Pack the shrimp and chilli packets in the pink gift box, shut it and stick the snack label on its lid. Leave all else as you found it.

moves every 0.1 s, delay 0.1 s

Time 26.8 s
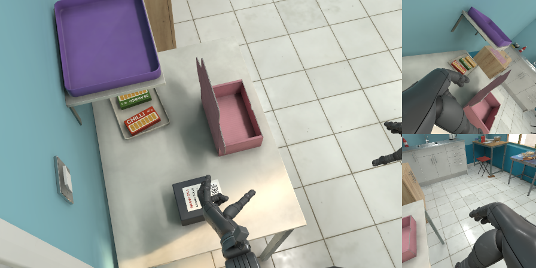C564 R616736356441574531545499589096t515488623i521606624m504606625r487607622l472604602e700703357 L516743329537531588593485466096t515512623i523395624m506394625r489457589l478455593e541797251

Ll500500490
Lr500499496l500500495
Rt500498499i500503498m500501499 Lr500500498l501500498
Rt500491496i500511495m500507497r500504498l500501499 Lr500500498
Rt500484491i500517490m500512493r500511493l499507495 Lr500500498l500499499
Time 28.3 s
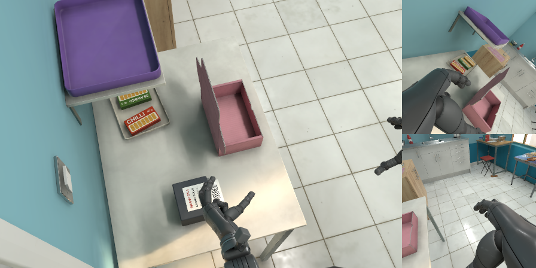C564 R615738355441577526539499592096t515470612i521620615m504623615r487620613l472613596e700704357 L517743327540534585591489461087t515505624i523405626m506401625r490460566l479461560e539796249

R484519483491471487500t500502502i500497501m500499500 L514503476493521521500t500496500i500503500m500505500
R484519482491469487500t500493495i500499501m500499501r500499501 L514503476492522521500t500498500m500501500
R486518482492467489500t500498498i500500501m500499501r500499500e507512502 L515503476492522521500t500493500i500505500m500502500r500500499l500500499
R487517483493466491500t500505502i500501500m500499500 L516502476492522521500t500499500i500499500m500501500r499500500l501500500
R490515486494465495500t500516507i500493503m500496501 L517502476493522521500i500499500m500502500
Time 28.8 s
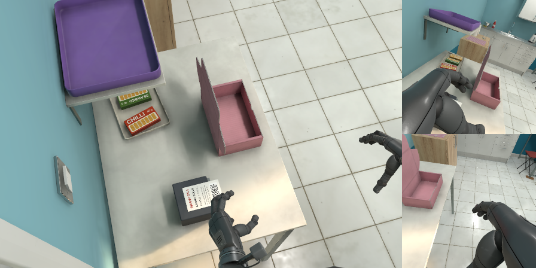C564 R608748345457589488492509599096t515473615i521617618m504618619r487617615l473611598e702710359 L524746316550560563572511432067t515494624i524413626m506410625r490460566l479461559e530792238

R492513489495464497500t500501500i500499500m500499500 L517502476493523521500i500499500l500500501e479482477
R496511493497464501500t500497499 L517503476492522521500t500501500e478479474
R498510497499464505500 L517503476492522522500r501500500e476474469
R501511503501465509500m500501500 L517503477493521521500e480475475
R504512509504466512500 L517503477493521520500e483476478
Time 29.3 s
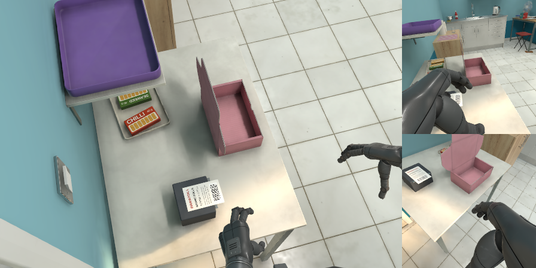C564 R605755340476589461437517576096t515478618i521615618m504616619r487616615l473611598e709719359 L532749303542584535535521409067t515494624i524412626m506412625r490460566l478461560e520783227

R508513517508469516500 L514503481494517516500e486477481
R513515524511471519500 L511502486495513512500e489481485
R518518531515477520500 L507501492497507506500
R523521537518482520500 L503499496499503503500
R527522539521487519500
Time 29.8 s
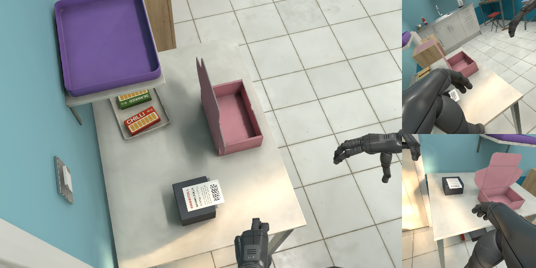C564 R609762349473588461407487535096t515478618i521616618m504616619r487616615l473611598e722732354 L538751294526595518505517402067t515494624i524412626m506412625r490460566l478461560e513773218

R530523540523491517500 L500499499
R528521535521495513500
R523516527517497509500
R514509516511498506500
R505504507
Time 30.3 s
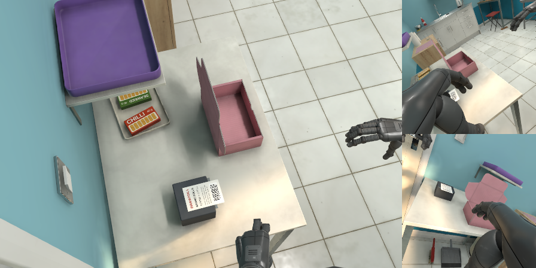C564 R621773368454588485411456512096t515478618i521616618m504616619r487616615l473611598e735737343 L538751294525595518505517402067t515494624i524412626m506412625r490460566l478461560e513773218

hold
R499499499
hold
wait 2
R500498498
L500498499
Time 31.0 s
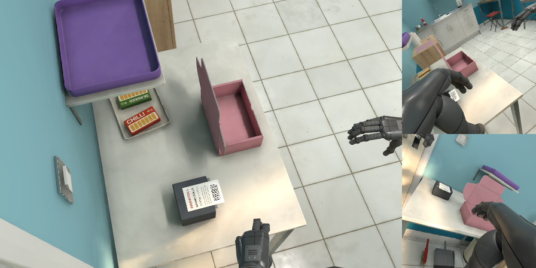C564 R623774370452587489412453509096t515478618i521616618m504616619r487616615l473611598e736738342 L538751294525595518505517402067t515494624i524412626m506412625r490460566l478461560e513773218

R500498498
hold
hold
hold
B500499501
B502496503
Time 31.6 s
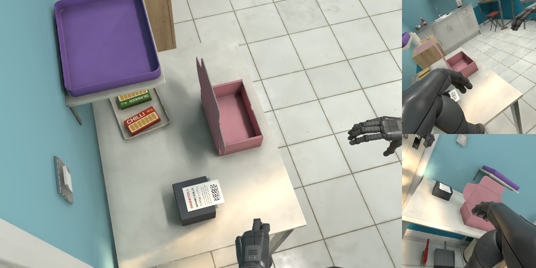C564 R622773370452587489412453509096t515478618i521616618m504616619r487616615l473611598e736737342 L538751294525595518505517402067t515494624i524412626m506412625r490460566l478461560e513773218

B503492507
B505487511
B507482514
L502499501 B509478518
B510474521
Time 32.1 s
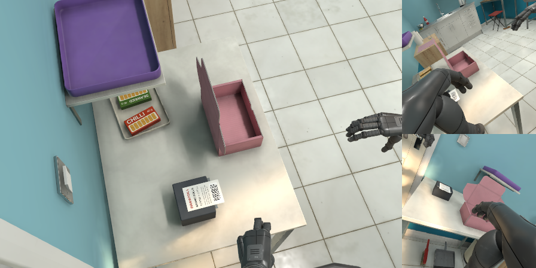C564 R622773373453587487412453507096t515478618i521616618m504616619r487616615l473611598e736737350 L539751295525595518508517402067t515494624i524412626m506412625r490460566l478461560e517773219

B512470525
B514467528
B515463532
B517459534
B519454538
